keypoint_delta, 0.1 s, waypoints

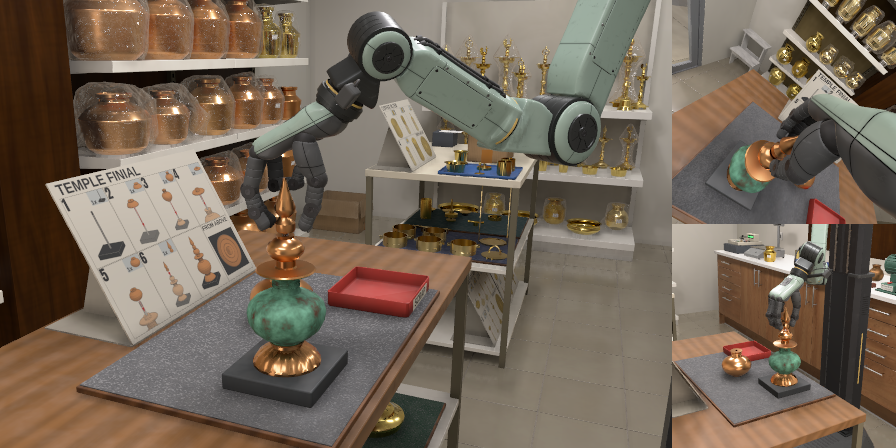R -69 222 855, 0 100 -1, -95 0 31, 39, tips 19 27 148, 31 85 150, 8 85 150, -13 48 80. Camera 476, 0 26 97, 100 -1 0

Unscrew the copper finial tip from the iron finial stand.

R498501498489499475514499530t500500500i500500500m500500500r500500499
